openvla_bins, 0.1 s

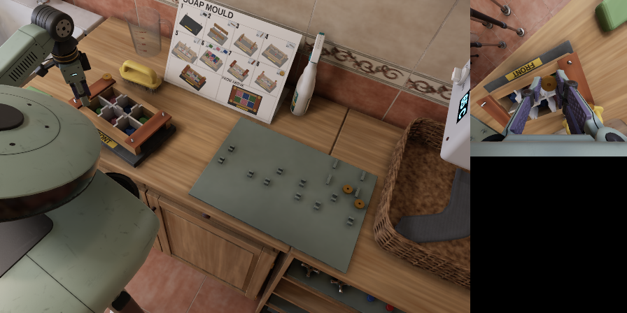R -446 -176 1032, -6 57 82, -45 -75 49, 26. Base. Camera 911, 7 -56 -82

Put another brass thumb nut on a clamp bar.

119 124 132 130 120 117 0 128 128 128
